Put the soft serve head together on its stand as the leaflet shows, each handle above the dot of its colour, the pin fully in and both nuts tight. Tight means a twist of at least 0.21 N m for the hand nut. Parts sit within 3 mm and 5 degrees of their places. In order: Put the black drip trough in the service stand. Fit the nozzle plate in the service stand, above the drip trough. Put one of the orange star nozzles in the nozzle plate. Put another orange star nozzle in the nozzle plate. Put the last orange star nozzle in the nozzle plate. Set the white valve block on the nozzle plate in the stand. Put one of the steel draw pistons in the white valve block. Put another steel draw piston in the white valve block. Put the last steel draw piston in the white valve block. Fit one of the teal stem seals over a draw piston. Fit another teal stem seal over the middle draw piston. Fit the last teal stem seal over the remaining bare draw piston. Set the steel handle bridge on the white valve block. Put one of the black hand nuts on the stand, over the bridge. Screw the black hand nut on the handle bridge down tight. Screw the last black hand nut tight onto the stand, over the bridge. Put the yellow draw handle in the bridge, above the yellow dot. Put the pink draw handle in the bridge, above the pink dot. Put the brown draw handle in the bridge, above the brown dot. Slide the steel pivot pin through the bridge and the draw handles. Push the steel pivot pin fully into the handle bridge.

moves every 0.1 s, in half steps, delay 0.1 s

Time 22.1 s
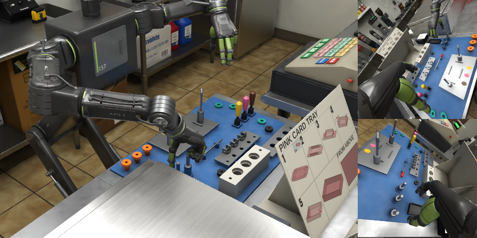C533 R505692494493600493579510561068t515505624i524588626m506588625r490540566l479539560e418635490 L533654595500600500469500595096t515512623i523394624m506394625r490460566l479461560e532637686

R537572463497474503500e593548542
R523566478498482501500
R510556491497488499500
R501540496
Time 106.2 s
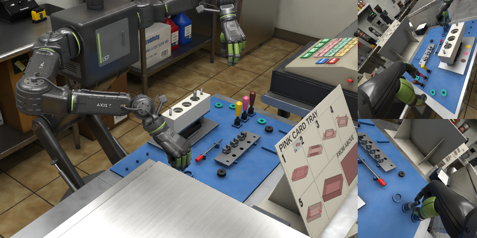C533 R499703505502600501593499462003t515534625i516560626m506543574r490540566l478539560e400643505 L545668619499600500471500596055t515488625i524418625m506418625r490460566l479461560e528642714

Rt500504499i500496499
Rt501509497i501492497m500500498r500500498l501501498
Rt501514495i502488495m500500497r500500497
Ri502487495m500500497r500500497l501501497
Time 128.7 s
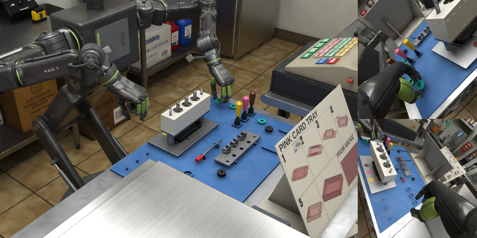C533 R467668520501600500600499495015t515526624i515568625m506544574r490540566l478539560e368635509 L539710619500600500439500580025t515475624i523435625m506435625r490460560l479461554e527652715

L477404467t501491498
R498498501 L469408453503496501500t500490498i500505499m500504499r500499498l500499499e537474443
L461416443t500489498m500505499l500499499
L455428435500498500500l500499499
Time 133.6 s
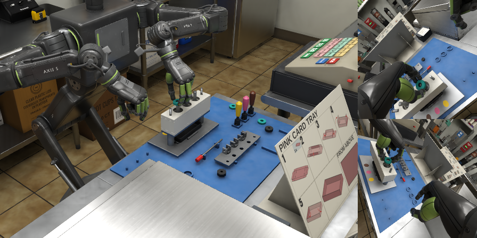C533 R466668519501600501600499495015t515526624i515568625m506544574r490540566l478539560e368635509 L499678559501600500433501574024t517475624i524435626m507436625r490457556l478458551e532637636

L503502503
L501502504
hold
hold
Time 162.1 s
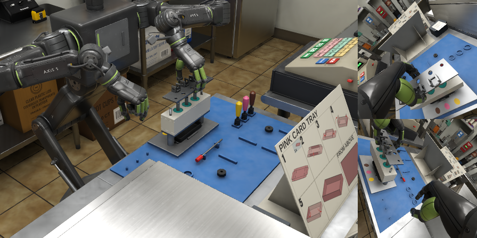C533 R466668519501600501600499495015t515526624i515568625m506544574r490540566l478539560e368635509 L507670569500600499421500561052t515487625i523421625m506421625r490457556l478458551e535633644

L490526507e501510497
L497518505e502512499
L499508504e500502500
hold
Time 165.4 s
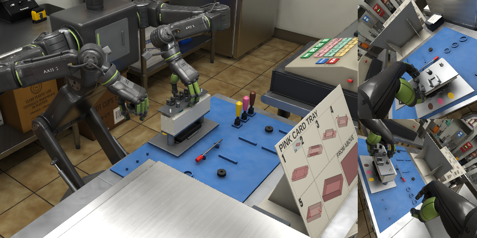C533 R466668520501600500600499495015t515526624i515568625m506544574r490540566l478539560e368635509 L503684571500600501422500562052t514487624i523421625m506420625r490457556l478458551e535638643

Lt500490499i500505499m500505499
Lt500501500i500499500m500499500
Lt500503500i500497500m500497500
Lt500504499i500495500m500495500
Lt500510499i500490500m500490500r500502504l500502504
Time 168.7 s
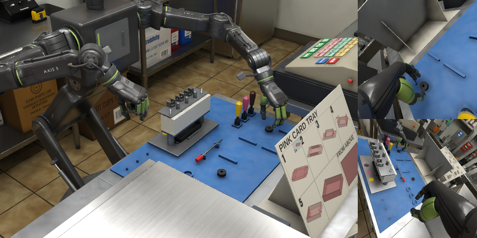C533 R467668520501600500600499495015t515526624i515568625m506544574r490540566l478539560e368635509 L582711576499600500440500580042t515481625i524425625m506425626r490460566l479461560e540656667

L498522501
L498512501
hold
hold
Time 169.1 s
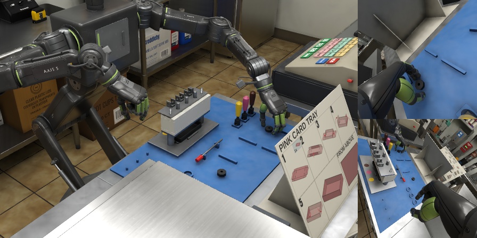C533 R467668520501600500600499495015t515526624i515568625m506544574r490540566l478539560e368635509 L582717576499600499440500580042t515481625i524425625m506425626r490460566l479461560e539659666

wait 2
L499498503
Lt500494500i500504500m500506500
L498500501
Lt500494499i500504500m500506499e502492493
Lt500495499i500504500m500506499
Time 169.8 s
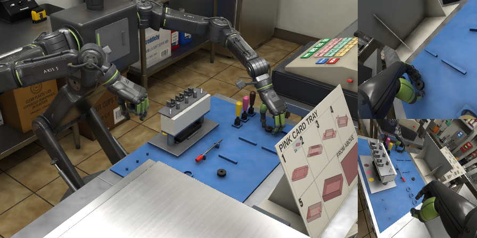C533 R467668520501600500600499495015t515526624i515568625m506544574r490540566l478539560e368635509 L582717576499600499440500580034t515477625i524428625m506430626r490460566l479461560e539659666

Lt500496500i500504500m500505500
Li500504500m500504500
Lt500503500i500504500m500499500
Li500504500
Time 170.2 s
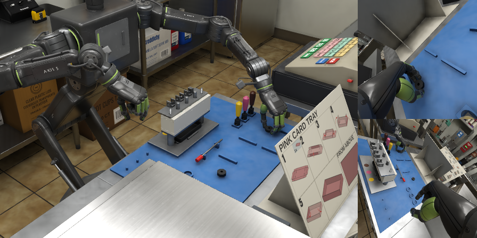C533 R467668520501600500600499495015t515526624i515568625m506544574r490540566l478539560e368635509 L582717576499600499440500580025t515474625i524432625m506435626r490460566l479461560e539658666

Lt500502500i500505500
Li500505500
Lt501496500i500501500m500502500
Lt501490498i499502499m500504499r500500498l500500498
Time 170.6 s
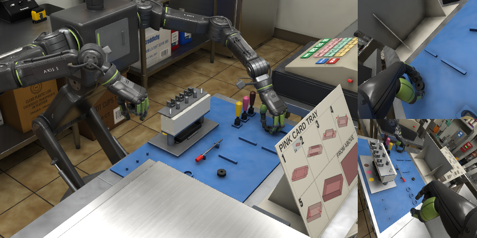C533 R467668520501600500600499495015t515526624i515568625m506544574r490540566l478539560e368635509 L582717576499600499440500580027t514477624i524437626m506433625r490460566l479461560e539658666

Lt502485497i499504498m500506498r500500497l501500497
Li499507498m500505498r500500497
Lt501487497i499510497m500506498r500500497l501499497
Lt501490498i499509498r500500497
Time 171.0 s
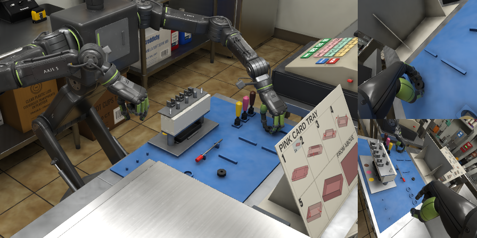C533 R467668520501600500600499495015t515526624i515568625m506544574r490540566l478539560e368635509 L582717576499600499440500580022t515473624i524435625m506436625r490460564l479461557e539658666

L499494503t501492498i499507498m500504499r500500497l500500498
L499482503t501491498m500503499r500500497l500500498
L497464503l500500498
L489444504500502500500r500499497l500499498
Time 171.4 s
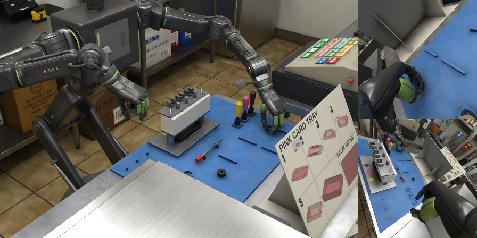C533 R467668520501600500600499495015t515526624i515568625m506544574r490540566l478539560e368635509 L582716576499600499440500580022t514474624i524437625m506437625r490460560l479460554e539657666

L476426505
L459418509502502499500
L443416511500504500500t502489498r499499499l500499499
L428424512500504500500t502488497i499507498m500504499
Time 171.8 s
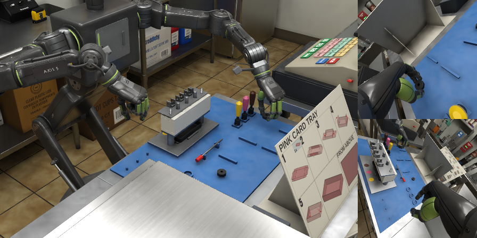C533 R467668520501600500600499495015t515526624i515568625m506544574r490540566l478539560e368635509 L577701577500600500441500580022t514474624i524437625m506437625r490459557l479459552e540651670

L421432514500504500500t502486497i499508498r500499499l500499499
L414438514t502486496m500505498r500499499e501468523
L410444515501504502500r500498499e499468517
L407450516i498509497e499472509
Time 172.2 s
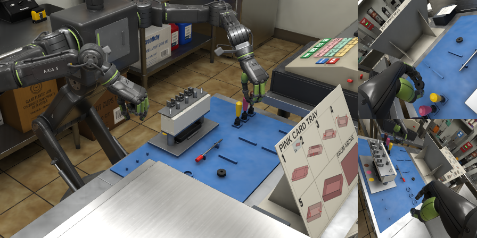C533 R467668520501600501600499495015t515526624i515568625m506544574r490540566l478539560e368635509 L560686580501600499443501582022t514473624i524436626m506437625r490458556l478458551e540645676

L407454516501504502500t502487497
L405458517501504502500
L405462517501504502500
L410468515
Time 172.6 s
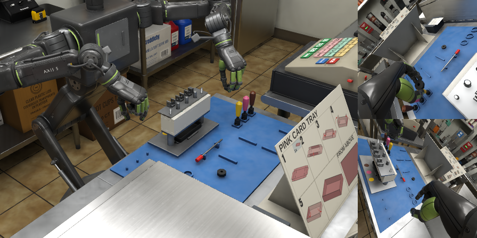C533 R467668520501600501600499495015t515526624i515568625m506544574r490540566l478539560e368635509 L540677583500600499445501584022t514473624i524437625m506437625r490457556l478458551e540640679

L420476512503502501500
L436492509
L452508509501502502500
L473518506t502488497i499507498m500503499e501502497
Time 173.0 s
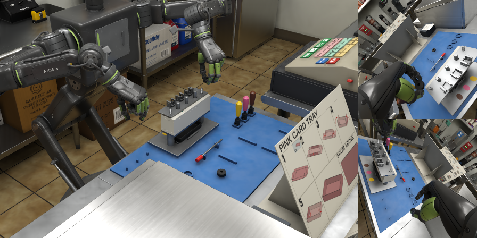C533 R466668520501600500600499495015t515526624i515568625m506544574r490540566l478539560e368635509 L523672585500600500446500584022t514474624i524437625m506437625r490457556l478458551e540637676

L491520505500502500500t502490498i499506498m500502499e500504500
L499512503e501504502
hold
hold
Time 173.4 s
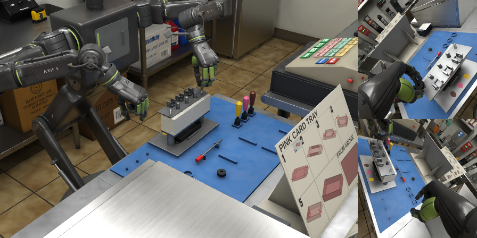C533 R467668520501600501600499495015t515526624i515568625m506544574r490540566l478539560e368635509 L519676586500600500447500585022t515474624i524436625m506437625r490457556l478458551e540637676

hold
hold
L501502502
L501504502501500502500
L501506502
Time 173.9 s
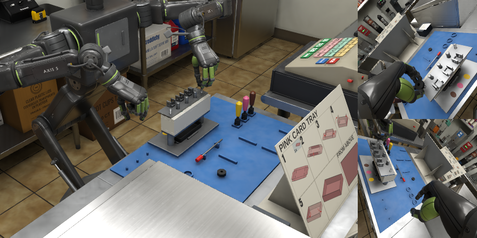C533 R467668520501600500600499495015t515526624i515568625m506544574r490540566l478539560e368635509 L519676586500600500447500585022t515474624i524436625m506437625r490457556l478458551e540637676

L501506502
L499504504
L495500506
L496498501
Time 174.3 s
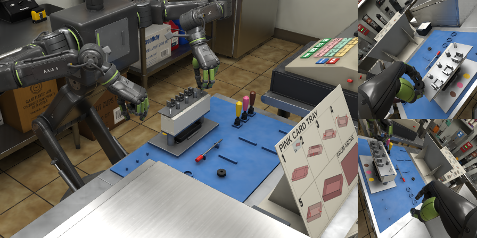C533 R467668520501600501600499495015t515526624i515568625m506544574r490540566l478539560e368635509 L520678586499600500447499585022t515474624i524436625m506437625r490457556l478458551e540638676

L499498498
L502500499
L504500501
L504500505
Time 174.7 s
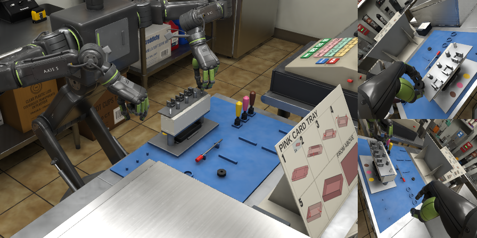C533 R467668520501600500600499495015t515526624i515568625m506544574r490540566l478539560e368635509 L519678586499600500447499585022t515473624i524436625m506437625r490457556l478458551e540638675

L500500508
L497500505t502490498
L498502501
L498506501
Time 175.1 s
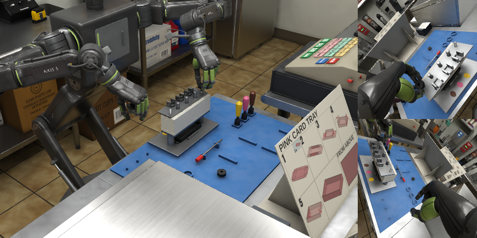C533 R467668519501600501600499495015t515526624i515568625m506544574r490540566l478539560e368635509 L520678586499600500447499585022t515473624i524436625m506437624r490457556l478458551e540639676

L498510501
L499510503
L499508503
hold
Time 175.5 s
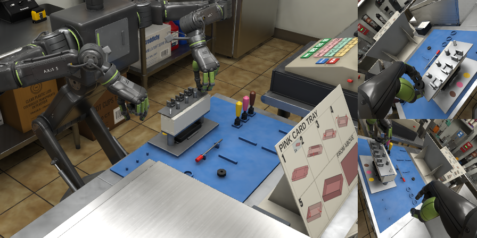C533 R467668520501600500600499495015t515526624i515568625m506544574r490540566l478539560e368635509 L520680586499600500447499585022t515473624i524436625m506437624r490457556l478458551e540640676

L499500503
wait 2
Lt501495499i499503499m500501500
Lt500501500i500501500m500501500
Lt500502500i500498500m500498500
Lt500503500i500497500m500496500
Li500497500
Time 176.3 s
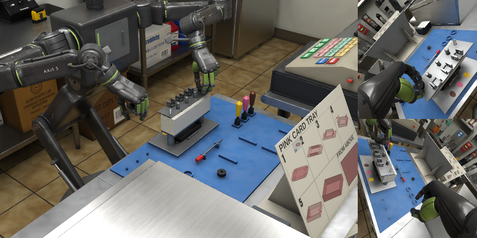C533 R467668520501600500600499495015t515526624i515568625m506544574r490540566l478539560e368635509 L520681586499600500447499585026t515476625i524435625m506435625r490457556l478458551e540640676

Li500497500r500501501l500500501
Lt500499500m500498500r500502504l501502503
Lr500501503l501503504
L506498498r500501506l500501504
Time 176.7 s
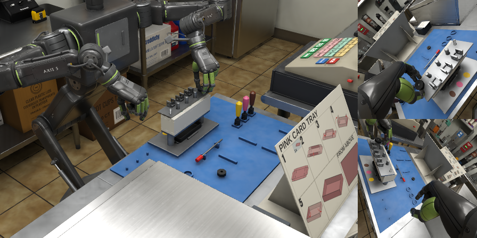C533 R467668520501600500600499495015t515526624i515568625m506544574r490540566l478539560e368635509 L520681586499600500447499585030t515476625i524431625m506432625r490458558l478459553e540640676

L516500491499504498500l500500503
L526500488499506498500r500500503l500500503
L534498489r500500502
L522498510t500491499
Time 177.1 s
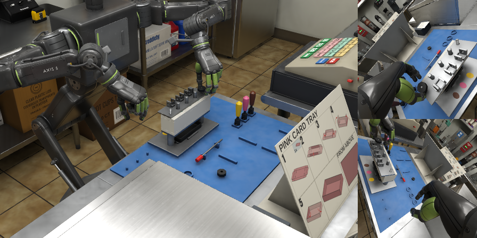C533 R466668520501600500600499495015t515526624i515568625m506544574r490540566l478539560e368635509 L523681584500600501450499586038t515484625i524431625m507431625r490459563l478460557e540641676

L490498543t501489498l501500501
L467498548t501491498r500501501
L465498521t500498500
L468500497t500502501l500500501e503494482
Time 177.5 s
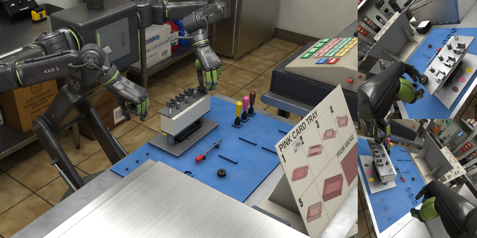C533 R467668520501600501600499495015t515526624i515568625m506544574r490540566l478539560e368635509 L522681590500600500449500586029t515473623i524425626m507431625r490460565l479461559e540641682

L467500489i500508499r500500501e503490476
L469500493i499510498
L466500498t500501500i499510499
L478500484i499509499m500507499
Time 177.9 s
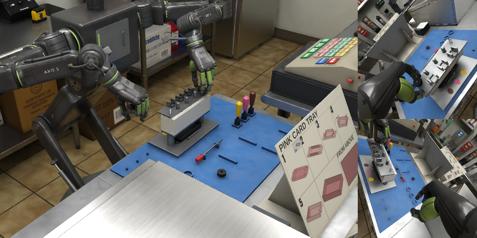C533 R467668519501600501600499495015t515526624i515568625m506544574r490540566l478539560e368635509 L517681588501600500449500586034t515475624i524428625m506423626r490460566l479461559e540640678

L503500457m500511498
L522500456i500499500m500511498
L525500486i500496500m500503499
L525498513m500499500
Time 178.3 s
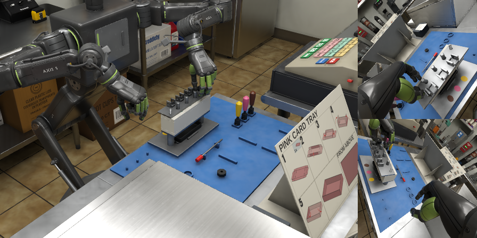C533 R466668520501600500600499495015t515526624i515568625m506544574r490540566l478539560e368635509 L517681581500600501450499586029t516477625i523434625m506434625r490460566l479461559e541640670

L530498522m500497501
L535498518t494496500
L542498506t491493499
L528498514t490489498
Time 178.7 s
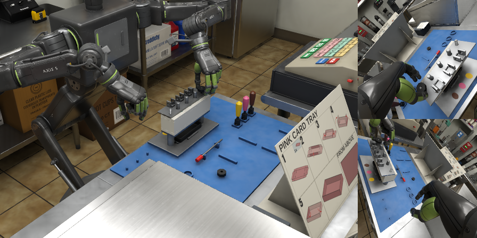C533 R466668520501600500600499495015t515526624i515568625m506544574r490540566l478539560e368635509 L523681584500600501450499586039t519485626i523431625m506431625r490460566l479461559e540641675

L492498542t495486498
L466500546t500493499
L465498521t503501500
L468498497e503494482
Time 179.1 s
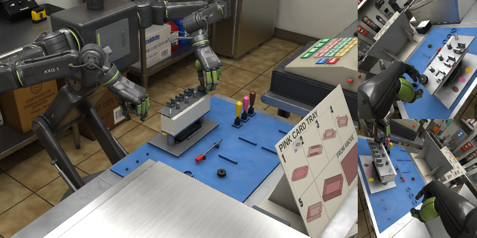C533 R467668520501600501600499495015t515526624i515568625m506544574r490540566l478539560e369635509 L522681590500600500449500586029t512472624i523426626m506431625r490460566l479461559e540641682

L467498489e502488472
L468500491i501510500
L466500498t501501500i500510499
L479498486i500509499m501507498
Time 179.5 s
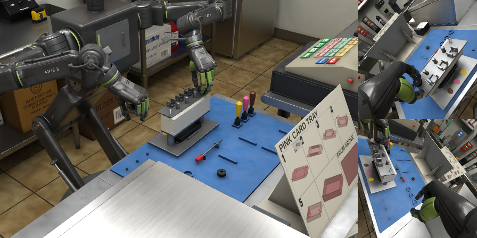C533 R467668519501600501600499495015t515526624i515568625m506544574r490540566l478539560e368635509 L517681588501600500449500586034t514475624i524428626m506423627r490460566l479461559e540640677

L503500457i499506499m501512497
L522500456i500499500m500511497
L525500486i500496500m500503499
L525498513m500498500
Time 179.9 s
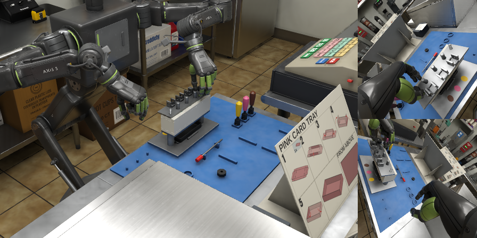C533 R466668520501600500600499495015t515526624i515568625m506544574r490540566l478539560e368635509 L517681581500600501450499586028t516477624i524434625m506434624r490460566l479461559e540640670

L528498523t497498500m500497501
L535500518t492497500
L542500506t490494500
L528500514t490489498
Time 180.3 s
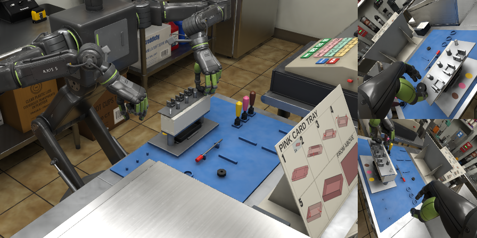C533 R466668520501600500600499495015t515526624i515568625m506544574r490540566l478539560e369635509 L523681584500600501450499586039t519485625i524431625m507431625r490460566l479461559e540641675

L492498542t495487498
L468498546t500494499
L465496521t503501500
L468498497t504503501i500502500e502490480
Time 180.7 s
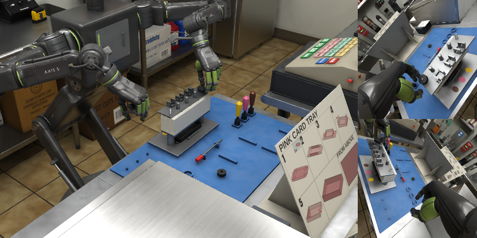C533 R467668520501600501600499495015t515526624i515568625m506544574r490540566l478539560e369635509 L522682590500600500449500586029t512473624i524426626m507431625r490460566l479461560e540642682

L467500489i500507499
L468500491i500510499
L466500498i499511499
L479498486i499509499m500507499
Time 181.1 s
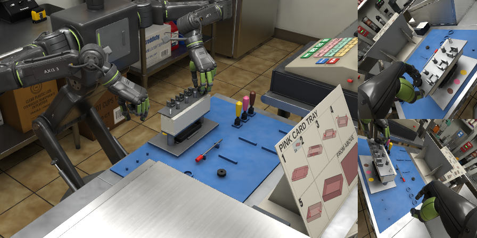C533 R467668519501600501600499495015t515526624i515568625m506544574r490540566l478539560e368635509 L517681588500600500449500586035t515476625i524428626m506423627r490460566l479461560e540640677

L503500457i499506499m500512498
L516500451i500499500m500511497
L512500471i500496501m500503499
Lm500498500
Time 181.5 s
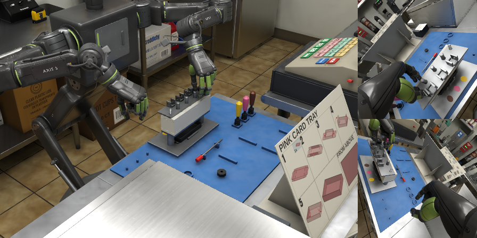C533 R466668520501600500600499495015t515526624i515568625m506544574r490540566l478539560e368635509 L517682580500600501450499586028t515476625i523434625m506434625r490460566l479461559e541640670

hold
Li500499500
L502498508t500498499
L512498517
